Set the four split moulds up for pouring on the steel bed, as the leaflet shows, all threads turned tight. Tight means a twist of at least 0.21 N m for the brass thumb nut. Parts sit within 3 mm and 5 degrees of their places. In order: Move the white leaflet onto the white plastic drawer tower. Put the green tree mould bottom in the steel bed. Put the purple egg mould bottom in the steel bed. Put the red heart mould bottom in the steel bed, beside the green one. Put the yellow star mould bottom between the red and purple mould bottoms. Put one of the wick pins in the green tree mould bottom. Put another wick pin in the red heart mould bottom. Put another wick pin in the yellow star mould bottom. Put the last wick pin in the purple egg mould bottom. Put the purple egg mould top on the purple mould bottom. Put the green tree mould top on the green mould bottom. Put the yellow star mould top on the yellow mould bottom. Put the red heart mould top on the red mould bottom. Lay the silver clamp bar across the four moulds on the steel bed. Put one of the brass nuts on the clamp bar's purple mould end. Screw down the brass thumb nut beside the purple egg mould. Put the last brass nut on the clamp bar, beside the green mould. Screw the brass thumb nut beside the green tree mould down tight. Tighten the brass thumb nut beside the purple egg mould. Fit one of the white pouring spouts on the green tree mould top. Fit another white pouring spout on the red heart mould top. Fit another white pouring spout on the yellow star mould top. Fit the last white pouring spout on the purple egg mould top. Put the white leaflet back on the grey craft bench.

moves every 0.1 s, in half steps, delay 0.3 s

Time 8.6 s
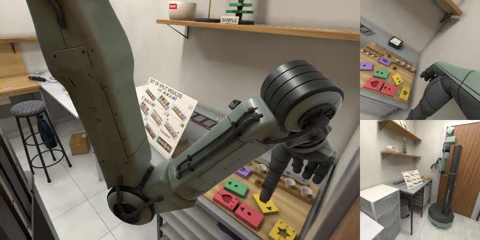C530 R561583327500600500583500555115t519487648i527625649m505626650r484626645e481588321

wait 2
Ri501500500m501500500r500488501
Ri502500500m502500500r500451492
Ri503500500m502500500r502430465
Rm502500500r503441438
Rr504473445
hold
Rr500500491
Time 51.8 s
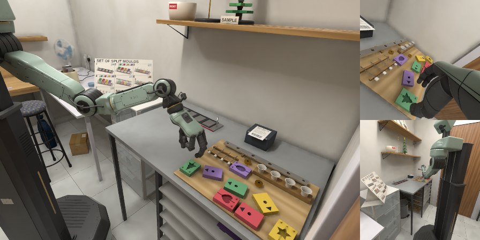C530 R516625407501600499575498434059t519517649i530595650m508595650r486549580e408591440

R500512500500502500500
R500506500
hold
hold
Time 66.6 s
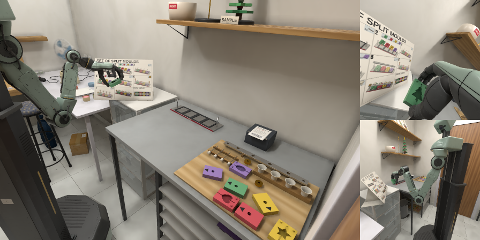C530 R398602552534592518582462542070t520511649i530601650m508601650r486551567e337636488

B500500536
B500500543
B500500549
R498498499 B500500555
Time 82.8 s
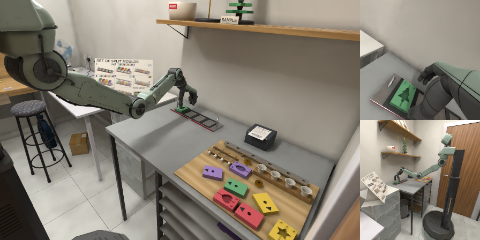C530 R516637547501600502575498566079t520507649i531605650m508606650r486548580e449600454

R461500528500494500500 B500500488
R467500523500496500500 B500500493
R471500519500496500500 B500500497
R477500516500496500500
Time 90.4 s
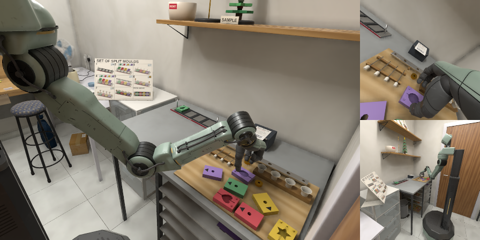C530 R569633399501600501575498566059t519517649i531595650m508595650r487548580e473616380

hold
R500520500
R500542500
R498548501
R498540501
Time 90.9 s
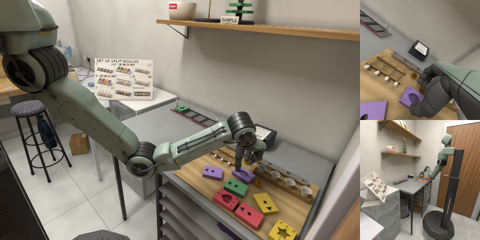C530 R569634399501600501575498566059t519517649i531595650m508595650r487548580e473616380

R500530500
R500518500
hold
hold
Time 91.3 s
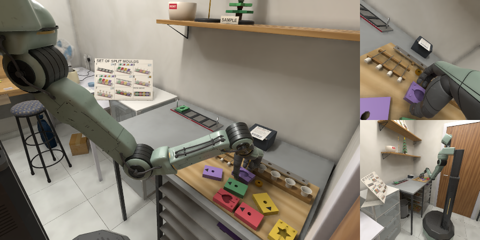C530 R569644400501600501575499566059t519517649i531595650m508595650r487548580e470618380

hold
R500500500t500504500i500496500m500497500
Rt500506500i500495500m500495500
Ri500495500
Rt500501500i500499500m501500500
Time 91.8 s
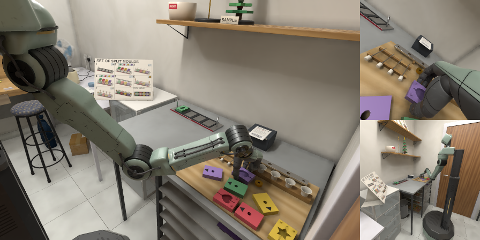C530 R569645399501600501575499566059t519517649i531595650m508595650r487548580e469619380

Rt500507499i500497499m500498499r500500499
Rt501514498i499494499m500494499r500500496
Rt501519497i499491499m499491498
Rr500500496
R499490503t501519497i499490499m500491498r500500497
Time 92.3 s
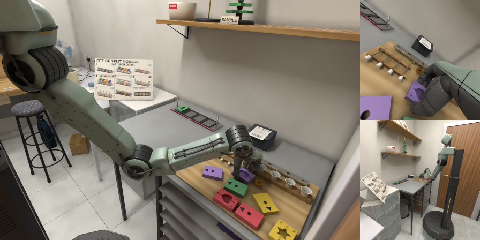C530 R569645399501600501575499566052t519520649i531592650m508592650r487548579e469619380

R498472504r500500497
R493456520500508500500m500491498r500501497
R483454547500518500500r500501497
R469464575500526500500
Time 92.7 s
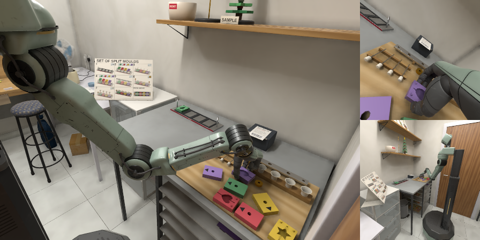C530 R569644400501600501575498566051t519521649i531591650m508591650r487548574e469619380

R461480596500534500500r500501497
R458490607500540500500
R457496610498540501500
R457500610498540501500r500501498
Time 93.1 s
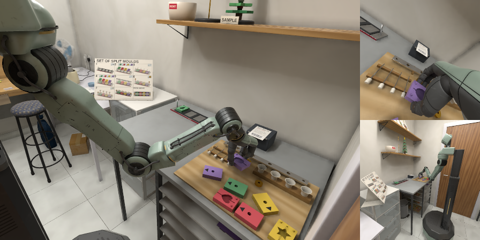C530 R564635412502600501584498554050t519521649i530591650m508591650r487549571e467620386

R457500610500540500500
R457500610500540500500
R457498610500540500500
R456500608500540500500
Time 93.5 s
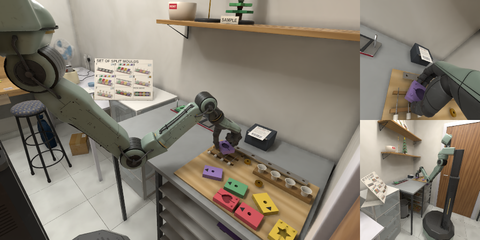C530 R555635436501600500597499525050t519521649i530591650m508591650r487551568e459625400

R457506606500538500500
R463514595500534500500
R470524577500528500500
R481532550500518500500
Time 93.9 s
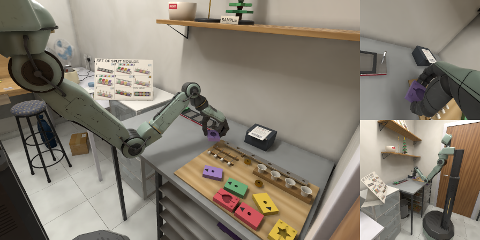C530 R545635459502600500600498494050t519521649i530591650m508591650r487551567e454624415

R491534524501508502500
R497528506
R498518501500500500500
R498508501
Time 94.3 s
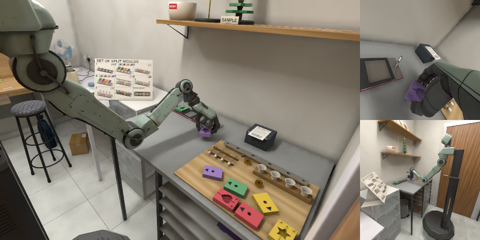C530 R540641474502600499597498476050t519521649i530591650m508591650r487551567e451621426

R498502501
R500500500
hold
hold
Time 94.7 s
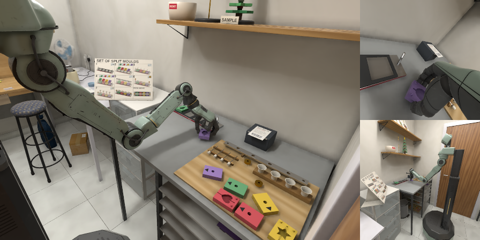C530 R539644475501600499597498475050t519521649i530591650m508591650r487551567e450622425

Rt503519497r500501500
hold
hold
R500506500
R500514500
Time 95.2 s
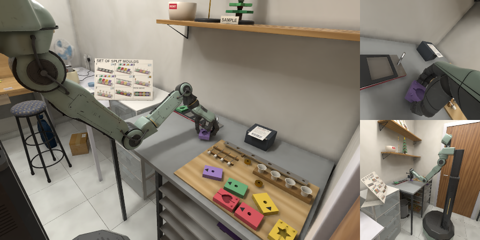C530 R540644475501600499597498476050t519521649i530591650m508591650r487551567e449622425

R500516500500498500500
R500512500
hold
R500502500t500519496
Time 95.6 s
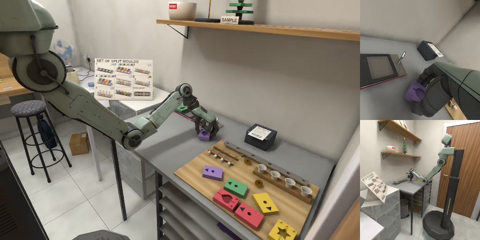C530 R540646475501600499597498476050t520521649i530591650m508591650r487552567e449622425

hold
hold
hold
hold
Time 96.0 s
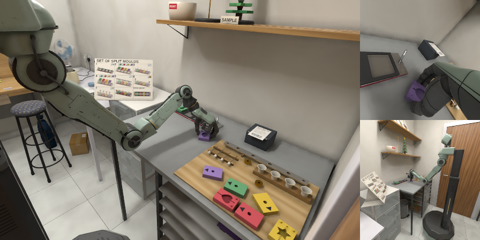C530 R540647475501600499597498476050t520521649i530591650m508591650r487552567e449623425

hold
R502502499
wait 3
R500500500t500510499i500495499m500496499
Rt501500500i500500501m500499500
Rt500499500i500501500m500501500
hold
R500498500t499500500i500501500m500501500
R500494500t500499500i500501500m500501500
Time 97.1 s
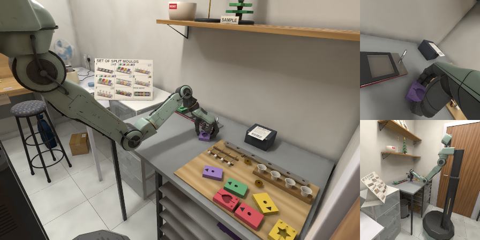C530 R540647475502600499597498476053t520520649i531592651m508592650r487552567e449623425

R499480498500492500500t500495500i500505500m500505500r500500501
R499464498500482500500t500492500i500507500m500508500r500498505
R499462498500464500500t500490500i500510500m500510500r500499506
R499468498500450500500t500492500i500508500m500508500r500499506
R500478496500444500500r500499506
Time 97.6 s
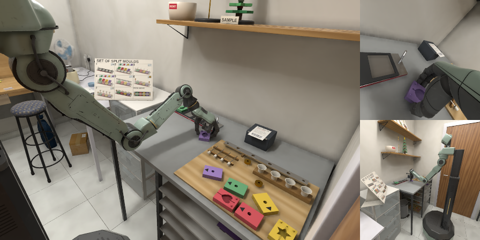C530 R540646475501600499598498479057t520518649i531594650m508594650r487552567e449622424

R500482496501442502500r500498505
R501486497503442501500r500498505
R501488497502444499500
R500490496500444500500
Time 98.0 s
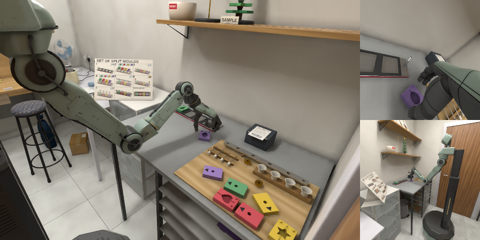C530 R540639474502600499599498513078t519507649i531605650m508605650r487550575e450624420

R500490496501442502500
R501492497501442502500
R501492497501444502500
R498494497501444502500
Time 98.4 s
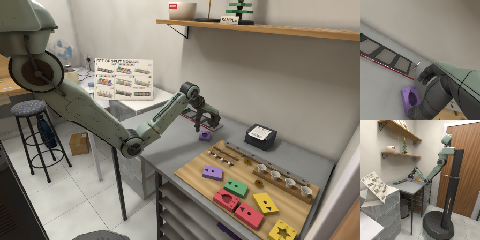C530 R539636474502600500584498553079t519507649i531605650m508605650r487548580e453624415

R500496496501444502500
R501502497501450502500
R502506499501458502500
R499510498501474502500
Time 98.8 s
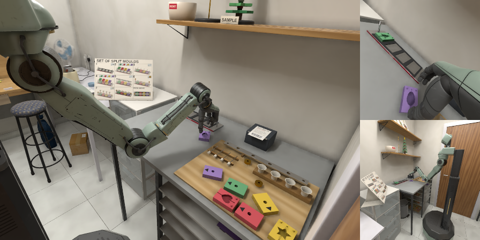C530 R539634473502600501554499584079t519507649i531605650m508605650r487548580e460621412

R500508500
R497506499
hold
R500502500500500500500
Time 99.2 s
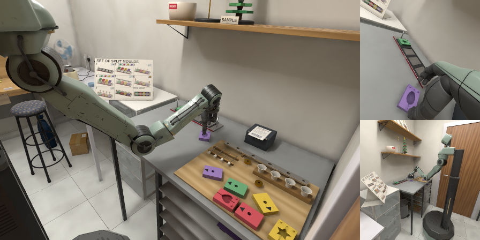C530 R539635473501600501525498597079t519507649i531605650m508605650r487548580e466617411

hold
hold
hold
R500520500500498500500
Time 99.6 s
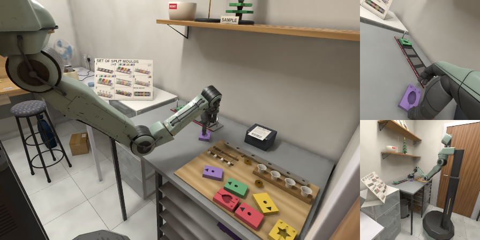C530 R539636473501600502525498597079t519507649i531605650m508605650r487548580e465617411

R503540501
R503546501500498500500
R500540500
R500528500
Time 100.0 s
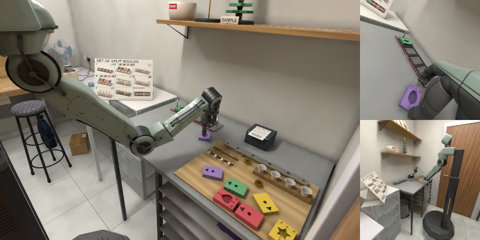C530 R539639473500600502524498597079t519507649i531605650m508605650r487548580e465618410

R500516500500500500500
R500506500
hold
hold
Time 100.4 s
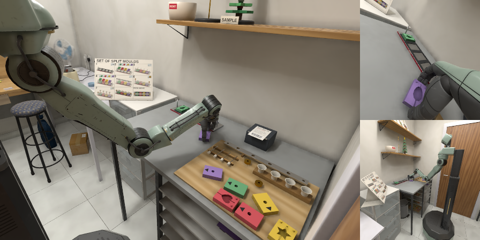C530 R540647473500600502523498597079t519507649i531605650m508605650r487548580e463619409

R500500500
Rt500502500m500498500
Rt500505500i500497500m500495500
hold
Rt500505500m500495500
Rt500499500i500497500m500500499
hold
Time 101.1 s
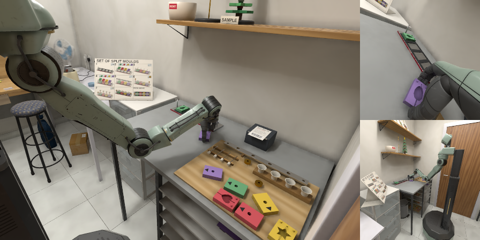C530 R540647473500600502523498597076t520508649i531604650m508603650r487548580e463620409

Rt500501500i500502500m500499500
Rt500510500i500499500m500496500r500501498
Rt501517499i499495499m500492499r500500496
Rt501519499i499492500m500490499
R500496500r500500496
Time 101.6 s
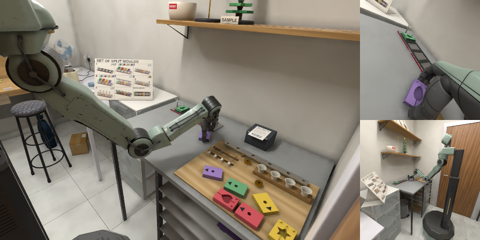C530 R540647473500600502523498597074t519508649i531602650m508602649r487548580e463620409

R501480502t500519499i500491500m500488499r500500497
R503464510500504500500r500500497
R509462536502518499500r500501497
R512470560501530497500
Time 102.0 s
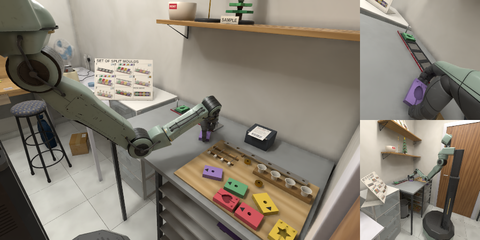C530 R540647473500600501523499597071t520511649i530602650m508601650r487548576e463620409

R503480574501540497500t501519498m499489498r500501497
R495490576500548496500
R507496581500546496500r500501497
R524496586501540495500
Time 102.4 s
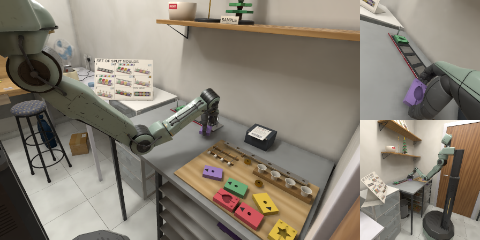C530 R541640480501600502535498594070t519511649i531601650m509601650r487549572e464617414

R536500579500530496500
R537504564500522496500r500502499
R529506546501514497500
R516508528501508497500
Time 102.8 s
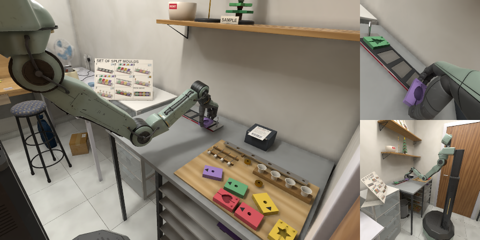C530 R544639497503600501564497577070t520511649i531601650m508601650r487550568e461614424

R507508512
R502510503501502497500
R501506502
R500502500502500499500
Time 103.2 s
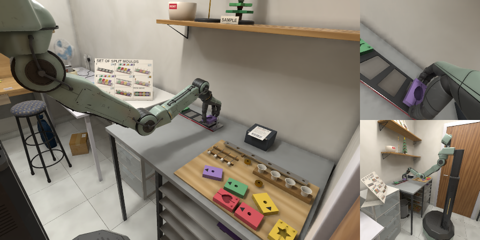C530 R550640508504600500572497569070t520511649i531601650m508601650r487552567e464607432

R500500500
hold
hold
R500504500500498500500
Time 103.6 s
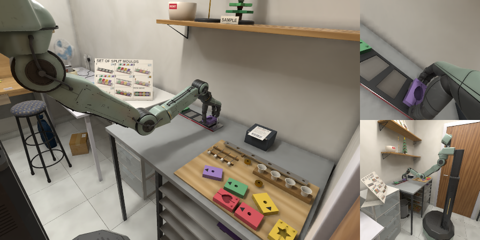C530 R550641508505600500573496568070t520511649i531601650m508601650r487552567e464608432

R500510500
R501512497502498499500
R499508498
R497504499
